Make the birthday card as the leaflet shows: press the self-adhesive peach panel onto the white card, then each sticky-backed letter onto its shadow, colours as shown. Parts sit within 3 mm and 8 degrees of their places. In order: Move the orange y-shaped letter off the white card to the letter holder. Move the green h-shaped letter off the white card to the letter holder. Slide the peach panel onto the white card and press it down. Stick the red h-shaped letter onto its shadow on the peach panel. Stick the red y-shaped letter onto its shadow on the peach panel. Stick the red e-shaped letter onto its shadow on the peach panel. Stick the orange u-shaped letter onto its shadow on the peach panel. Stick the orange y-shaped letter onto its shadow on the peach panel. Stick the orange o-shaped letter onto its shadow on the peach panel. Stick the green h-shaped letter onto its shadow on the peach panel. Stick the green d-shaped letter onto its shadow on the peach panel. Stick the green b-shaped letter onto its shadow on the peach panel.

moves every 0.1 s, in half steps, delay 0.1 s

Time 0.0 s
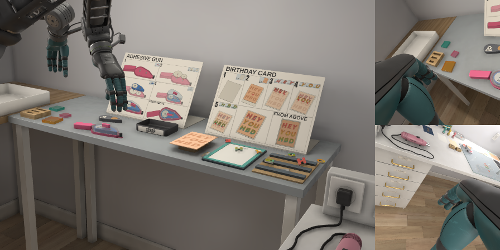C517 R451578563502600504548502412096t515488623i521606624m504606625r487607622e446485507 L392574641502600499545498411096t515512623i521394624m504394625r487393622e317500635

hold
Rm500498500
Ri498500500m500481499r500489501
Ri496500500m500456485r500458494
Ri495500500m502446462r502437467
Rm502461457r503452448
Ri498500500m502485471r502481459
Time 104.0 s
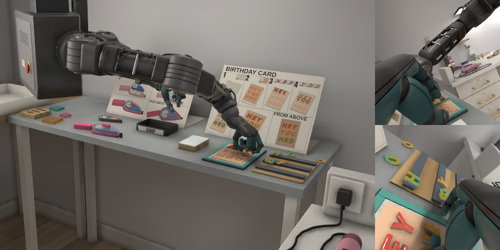C517 R558637618506600495575492435021t517522607i517572608m506543573r490540565e498559559 L492607658524573437443564552012t515472625i515434626m506456574r490460566e409565766

R508510497r500500501
R503510497
R501508498
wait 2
R499500497t501504501i500495500
R501494496500502500500
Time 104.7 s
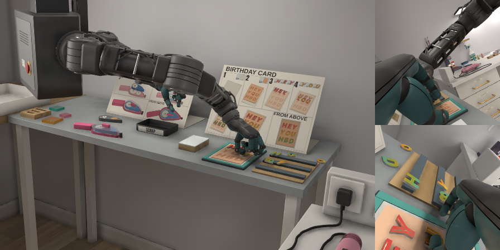C517 R559638618510599493575488435021t516522606i517572608m506543574r490540566e499559561 L492607658524573437443564552012t515472625i515434626m506456574r490460566e409565766

R513482490502508501500t501504500i501495500
R526470482503514503500i501495500 L500500500
R547470469504522506500t500502500i500495500
R562478458506530507500t500502500i500497500
R568490452508534507500t500503500
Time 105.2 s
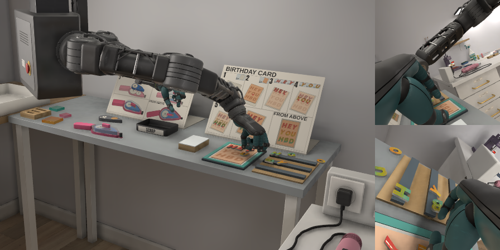C517 R564633614506600494569492428012t517527606i518564608m506543574r490540566e499558561 L491607658524573437443564552012t515472625i515434626m506456574r490460566e409565766

R565498455510534506500
R552508465507526505500t500501499i500497499r500500499
R535512475503518503500t500502500i500499500r500499500e510504530
R518508488502510501500t500501499i500498499r500500499
Rt501501500i500501500r500500501
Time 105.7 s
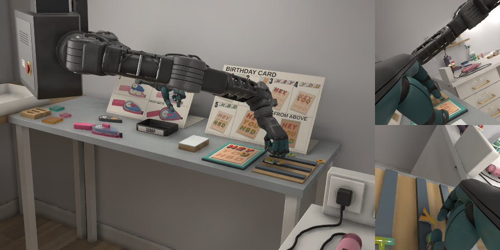C517 R579634604499600500548501412007t517530606i518562608m506543574r490540566e501560567 L491607658524573437443564552012t515472625i515434626m506456574r490460566e409565766

R500502500
Rt500500501
R500502500
R507510492
R515520484
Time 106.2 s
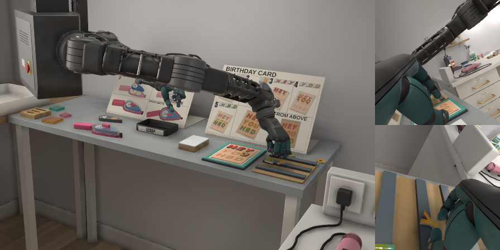C517 R580634603499600501546501411006t518531607i518562608m506543574r490540566e501560568 L491607658524573437443564552012t515472625i515434626m506456574r490460566e409565766

R511522489
R503518497
R500514500
R500510500
hold
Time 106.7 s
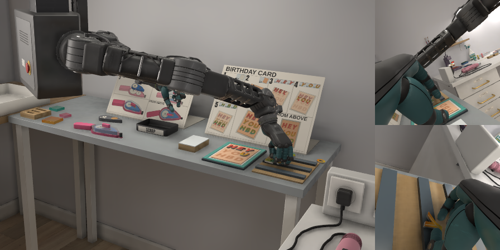C517 R582639601499600501546501411007t518531607i518563608m506543574r490540566e502562570 L491607658524573437443564552012t515472625i515434626m506456574r490460566e409565766

hold
Rt500505500i500495501
hold
Ri501495500
Ri501494500
Rt500501500i501494500
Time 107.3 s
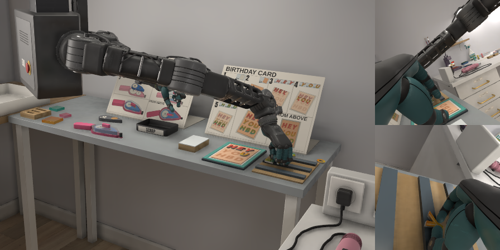C517 R582639601499600501546501411000t518536607i518558608m506543574r490540566e502562570 L492607658524573437443564552012t515472625i515434626m506456574r490460566e409565766

Rt500498499i500499499
R499502502500498500500t500501497i500498497m500500499r500500498
Rt501503497i501497496m500500497r500500497
Ri501496497r500500497
Rt501505498i501494498m500500497r500500497
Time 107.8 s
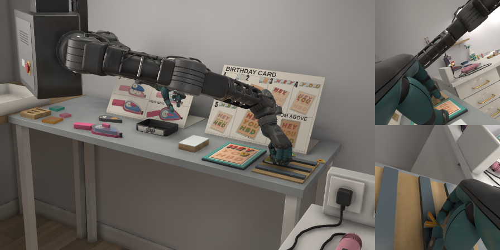C517 R582639601500600501547501412000t518535605i519555607m507543572r490540565e502562570 L491607658524573437443564552012t515472625i515434626m506456574r490460566e409565766

Rt500504499i501495499m500500497r500500497
Rt499502499i500497499m500500497r500500497
Rm500500497r500500497
Rt500503499m500500497r500501498
R500500500r500501498
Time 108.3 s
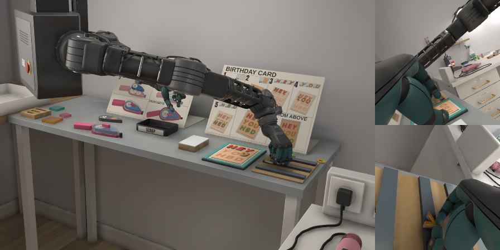C517 R582639601500600501547501412000t518535606i519554608m507543568r490540560e502562569 L492607658524573437443564552012t515472625i515434626m506456574r490460566e409565766

R500496500t500504498i501496498m500501498
R497488501r500501499
R486472509500498500500t500505498m500501499r500501499
R469462520500492500500r500501499
R448466535500486500500m500500499
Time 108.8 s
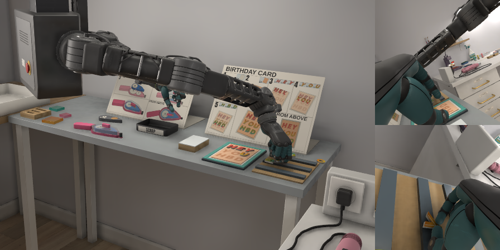C517 R580636602499600501547501412000t518535606i519554608m507545565r490542558e501561568 L491607658524573437443564552012t515472625i515434626m506456574r490460566e409565766

R429478545500484500500i500495498r500501499e491480469
R417490553500480500500t501506497i501494497m500500499
R412498554500480500500
R412504556499480502500t501507497
R414510556501480503500
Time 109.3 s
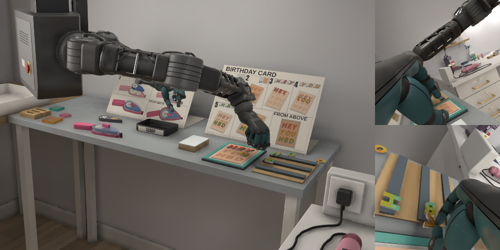C517 R562631614501600500561500421000t518535606i519554608m507545563r490543556e499557560 L492607658524573437443564552012t515472625i515434626m506456574r490460566e409565766

R416514555502480501500e501500503
R420518550500480500500
R437524540499484502500
R458528526499490502500
R480518512
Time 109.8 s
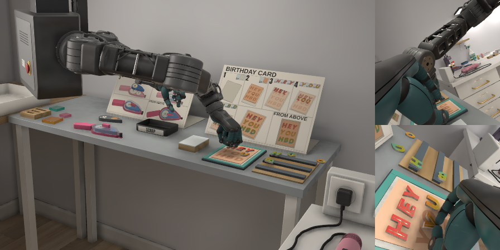C517 R541635627501600500574499433000t518535606i519554608m507545563r490543556e499559560 L491607658524573437443564552012t515472625i515434626m506456574r490460566e409565766

R494506504
hold
hold
R501502496
R502504494500504500500
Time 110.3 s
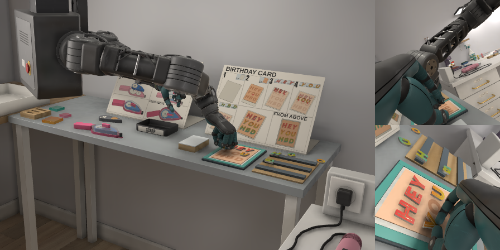C517 R538637629501600500575499434000t518535606i519554608m507545563r490543556e499560562 L491607658524573437443564552012t515472625i515434626m506456574r490460566e409565766

R502508494
R501510498
R500508500
R500504500
hold
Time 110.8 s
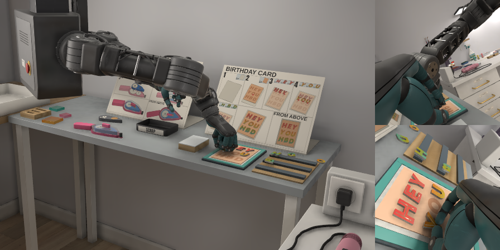C517 R539639628501600500574499433000t518535606i519554608m507545563r490543556e499560562 L491607658524573437443564552012t515472625i515434626m506456574r490460566e409565766

hold
Rt500505497i500495497
Rt500502499i500498499
Rt500499500i500501500
Rt500497500i500504500
Rt500494500i500506500
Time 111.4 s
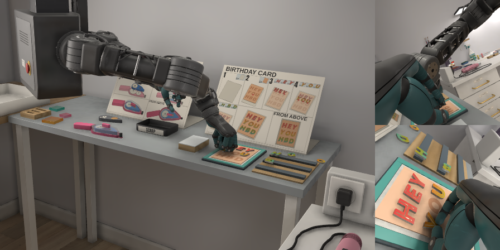C517 R539639628501600500574499433000t518535606i519555608m507545563r490543556e499561562 L491607658524573437443564552012t515472625i515434626m506456574r490460566e409565766

Rt500495501i499508500m500499505r500498504
Rt500498500m500500506r500497506
Rm500500506r500498507
Rm500500506r500499505
Rr500500503
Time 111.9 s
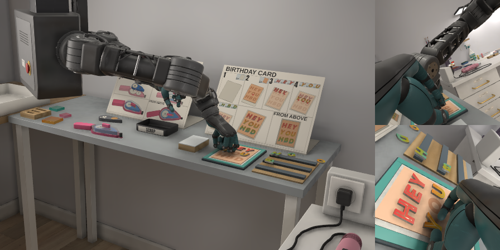C517 R539639628501600500574499433009t517530606i518563608m507544569r490540562e499561562 L491607658524573437443564552012t515472625i515434626m506456574r490460566e409565766

Rr500500502
R500498500m500500501
R500496500
R500490500
R502486501
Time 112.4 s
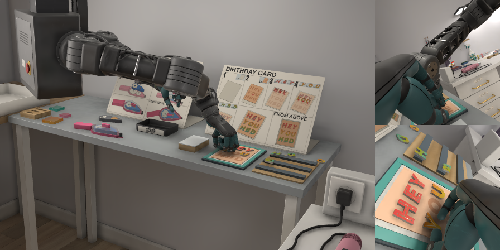C517 R539639628501600500574499433008t517530606i518564608m507544574r490540566e499560562 L491607658524573437443564552012t515472625i515434626m506456574r490460566e409565766

R511490498494500493500
R520496497490500487500
R520504499490500487500
R514508497491500490500
R507510498
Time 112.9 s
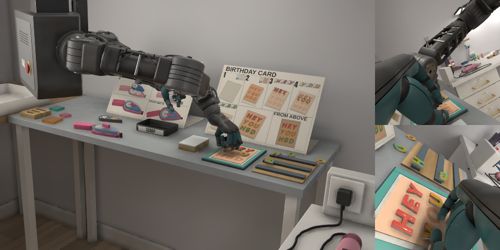C517 R542637627507600494574491433008t517530606i518564608m507544574r490540566e500560564 L491607658524573437443564552012t515472625i515434626m506456574r490460566e409565766

R503512499
hold
hold
hold
R499500497t500490502i499509499
R503492497t500488502
